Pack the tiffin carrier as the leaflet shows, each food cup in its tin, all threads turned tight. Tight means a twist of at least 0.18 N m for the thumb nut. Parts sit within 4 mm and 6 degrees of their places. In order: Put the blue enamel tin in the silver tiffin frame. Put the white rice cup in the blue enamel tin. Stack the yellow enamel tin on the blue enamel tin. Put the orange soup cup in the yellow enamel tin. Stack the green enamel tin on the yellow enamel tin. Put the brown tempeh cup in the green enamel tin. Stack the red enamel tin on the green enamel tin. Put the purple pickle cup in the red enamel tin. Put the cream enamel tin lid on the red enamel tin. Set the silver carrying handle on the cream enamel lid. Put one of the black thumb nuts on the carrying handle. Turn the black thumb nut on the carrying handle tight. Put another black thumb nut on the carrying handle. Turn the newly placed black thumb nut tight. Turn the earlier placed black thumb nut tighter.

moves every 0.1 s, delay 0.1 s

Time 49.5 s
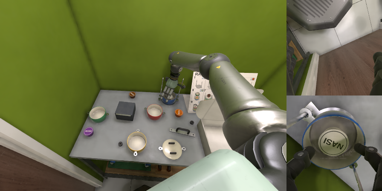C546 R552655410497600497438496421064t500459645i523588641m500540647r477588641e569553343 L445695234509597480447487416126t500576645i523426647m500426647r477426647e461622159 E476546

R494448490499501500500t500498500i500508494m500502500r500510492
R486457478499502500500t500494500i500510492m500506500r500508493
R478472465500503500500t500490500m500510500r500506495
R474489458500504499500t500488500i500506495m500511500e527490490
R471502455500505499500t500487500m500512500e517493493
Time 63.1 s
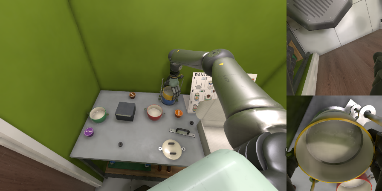C546 R552658410500600499556499417107t500438645i523558647m500562647r477558647e568555343 L445696234509597480447487416126t500576645i523426647m500426647r477426647e461622159 E476546

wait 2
Rt500512502i500495501r500495501
Rt500509502i500501500m500491502r500499501
Rt500502502i500512499m500499502r500517498
Rt500495502i500529492m500503502r500531492
Rt500487500i500537486m500506501r500539484
Rt500488499i500532484m500506500r500527486
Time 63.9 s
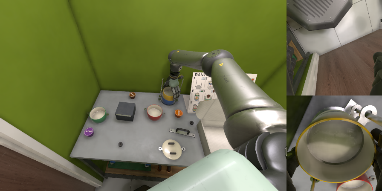C546 R552658410500600499556499417113t500435647i523577644m500566648r477579643e568555343 L445696234509597480447487416126t500576645i523426647m500426647r477426647e461622160 E476546

Ri500519488m500507499r500516489
Rm500505499r500507494
Ri500503497
hold
R499491499
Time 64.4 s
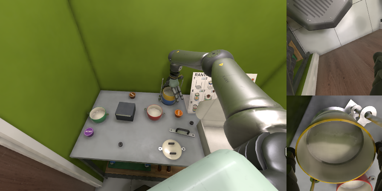C546 R552658410500600499556499417126t500424645i523602630m500574647r477602629e568555343 L445696234509597480447487416126t500576645i523426647m500426647r477426647e461622160 E476546

R499481498i500503497
R500468495i500503497
R500459491t500502500i500503497m500498500
R498461483500503500500t500505500m500495500
R497471473500508500500t500508500m500492500
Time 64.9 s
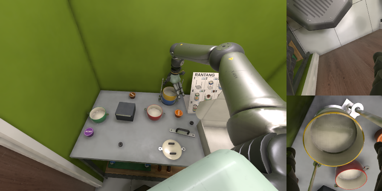C546 R552643408500600500555500417126t500425645i523599632m500573647r477602629e576545341 L445696234509597480447487416126t500576645i523426647m500426647r477426647e461622159 E476546

R497486463500513500500t500510500m500490500
R497498457500516500500t500510499m500490499
R497506454500517500500t500508499m500489499
R496510455500516500500t500507499m500489500
R497509465500512500500t500506499m500489500
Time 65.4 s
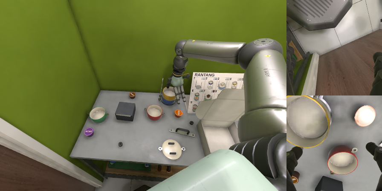C546 R550640387500600501531501405101t500439645i523599632m500557646r477602629e596544333 L445696234509597480447487416126t500576645i523426647m500426647r477426647e461622160 E476546

R497505476499507501500t500507500m500489500
R498502488499503501500t500507500m500495500
R499500495500501500500t500508500m500495500
Rt500509500m500496500
Rt500509500
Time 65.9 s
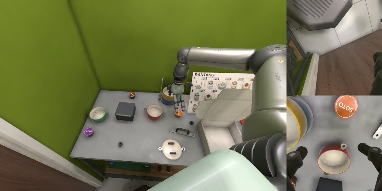C546 R550643379500600501522501402080t500448645i523599632m500546646r477602629e599546331 L445696234509597480447487416126t500576645i523426647m500426647r477426647e461622160 E476546

Rt500501500i500503497m500493500r500499501
Rt500498500m500499500r500501500 B501501500
Rt500500499 B504508497
Rt500504500 B511522493
Rm500495500r500498502 B518535489
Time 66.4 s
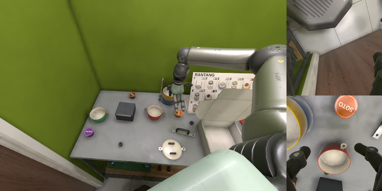C546 R549643379499600500522501402073t500451645i523598633m500542646r477603629e596546330 L444696234509597480447487416126t500576645i523426647m500426647r477426647e457622160 E476546

Rt500501500i500504496m500501500r500499501 B523543487
Rt500501500m500499500 B523545487
R500500500t500501500m500503500 B521540488
B514527491
Ri500504496 B506511496
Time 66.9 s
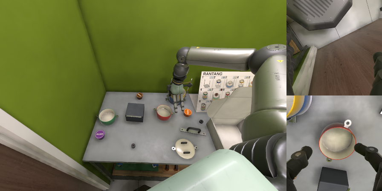C546 R550642379501600500522500402069t500454645i523598633m500541646r477602629e601546331 L446697234510597480447488416126t500576645i523426647m500426647r477426647e463622160 E476546

Rt500501500
hold
hold
Ri500506494
hold
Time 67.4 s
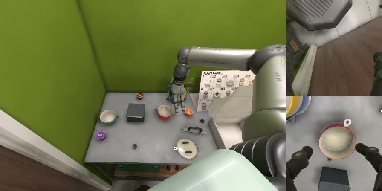C546 R549643379499600500522501402070t500455645i523598633m500542646r477602629e598546331 L444696234509597480447487416126t500576645i523426647m500426647r477426647e459622160 E476546

Ri500504496
Ri500504496
hold
Ri500504496
R500499499
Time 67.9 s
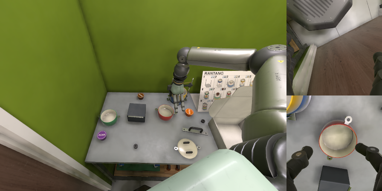C546 R550643379500600500522500402070t500455645i523598633m500542646r477602629e599546331 L445696234509597480447487416126t500576645i523426647m500426647r477426647e461622160 E476546

R505502498500502500500
R512505498500505500500
R525511497499509500500i500504496
R536516496499512500500
R542519495498514500500
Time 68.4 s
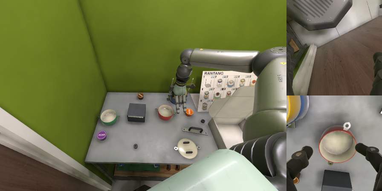C546 R558646378500600499512499401070t500455645i523598633m500542646r477602629e605548327 L445696234509597480447488416126t500576645i523426647m500426647r477426647e461622160 E476546

R544520495498515500500
R543520495499515500500i500504496
R539518496499513500500
R530513496499510500500
R520508497500507500500
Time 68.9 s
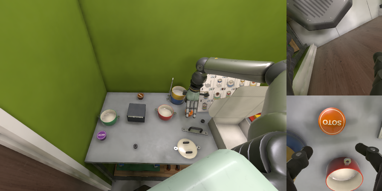C546 R581657377499600496486496401070t500455645i523598633m500542646r477602629e612553321 L444696234509597480447487416126t500576645i523426647m500426647r477426647e461622160 E476546

R509503498500504500500i500504496
hold
R499499499
hold
Rt500501500i500505495m500499500
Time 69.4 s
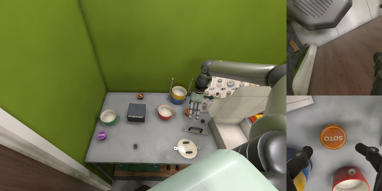C546 R584659376499600496481496402070t500455645i523597634m500542646r477602629e613554320 L444696234509597480447487416126t500576645i523426647m500426647r477426647e461622160 E476546

R500504499t500502500i500505496m500496500
R499511499t500506500i500502498m500491500r500497502
R499518499500500499500t500501500i500505496m500499500r500500499
R499521499m500502500
R500518498t500499500i500504496e494503505
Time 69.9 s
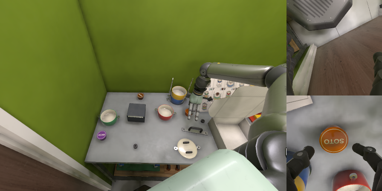C546 R584665376499600496481496402062t500458645i523599633m500538646r477598633e611556322 L444696234509597480447487416126t500576645i523426647m500426647r477426647e461622160 E476546

R500512498i500504497r500504496
R499505499
Rm500501500
R500499499i500501499
Rt500501500m500498500
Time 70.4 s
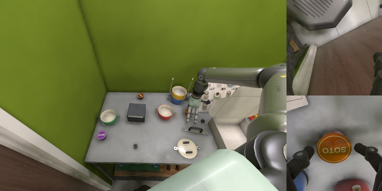C546 R584670376499600496481496402066t500457645i523603629m500541646r477598633e610556323 L444696234509597480447487416126t500576645i523426647m500426647r477426647e461622160 E476546

Rt500505500m500495500
Rt500508500
Rt500505500m500495500
Rt500505500m500495500
Rt500505500m500495500
Rt500502500m500497500
Rt500505499i500495504m500492499r500502498
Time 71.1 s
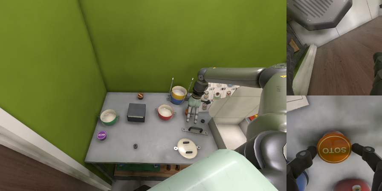C546 R584670376499600496481496402055t500463645i523602629m500536647r477598633e610556323 L444696234509597480447487416126t500576645i523426647m500426647r477426647e461622160 E476546

Ri500494505r500498501
Rt500506499i500494505m500490499r500497503
Rt500506499i500494505r500497502
Ri500494505r500498501
Ri500493505r500498501
R499498499r500495503
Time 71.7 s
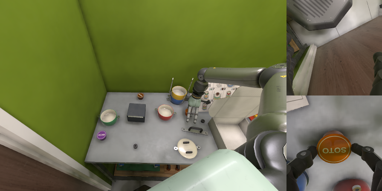C546 R584670376499600496481496402053t500464645i523594637m500535647r477592638e610556323 L444696234509597480447487416126t500576645i523426647m500426647r477426647e461622160 E476546

R499492499i500498501r500494504
R499484499i500497502m500491498r500494504
R499472499
R499462499i500496502r500498501
R495455504
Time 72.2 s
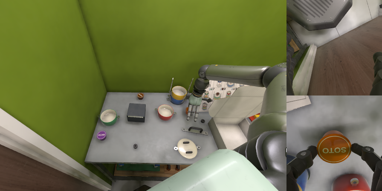C546 R584662376499600496481496402053t500464645i523588640m500535647r477586642e613553320 L444696234509597480447487416126t500576645i523426647m500426647r477426647e461622160 E476546

R491453509500501500500
R484456517500506500500i500497501r500499500
R478463524500511500500e477484519
R474470529500513500500i500497501r500498501e468481525
R472475533500513500500e463483526
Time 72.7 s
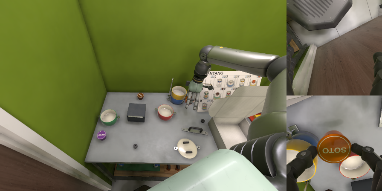C546 R576640386499600497470496405053t500464645i523583642m500535647r477584642e605545327 L444696234509597480447487416126t500576645i523426647m500426647r477426647e461622160 E476546

R477483538500514500500
R484492541500515500500
R495503540500514500500
R505513536500511499500
R508515524501507499500e461513515
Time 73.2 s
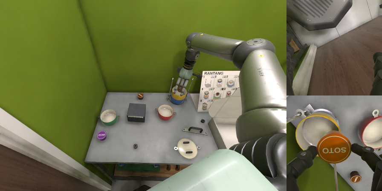C546 R569636407497600496447495415053t500464645i523582643m500535647r477583643e579547340 L445696234509597480447487416126t500576645i523426647m500426647r477426647e461622160 E476546

R504512511502504500500
R503505502
hold
hold
hold
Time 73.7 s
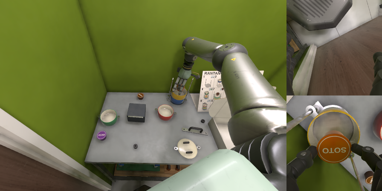C546 R570641412497600497443496418053t500464645i523582643m500535647r477583643e574549342 L445696234509597480447487416126t500576645i523426647m500426647r477426647e461622160 E476546

hold
hold
R500503498
R500509498500500499500
R499517498
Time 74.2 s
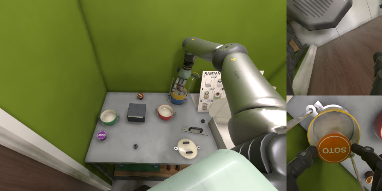C546 R570643412498600497443496418053t500464645i523582643m500535647r477583643e574550342 L445696234509597480447487416126t500576645i523426647m500426647r477426647e461622160 E476546

R499522499
R499521499
R499516499
R500511498
R500508498500500500500t500505499m500493499
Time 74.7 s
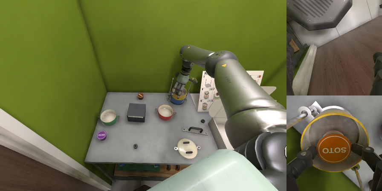C546 R570653412498600497443496418053t500464645i523582643m500535647r477583643e570557342 L445696234509597480447487416126t500576645i523426647m500426647r477426647e461622159 E476546

Rt500502500m500498500
Rt500499500m500501500
R500500498
Rt500498500m500501500
Rm500501500
Rt500497500m500502500
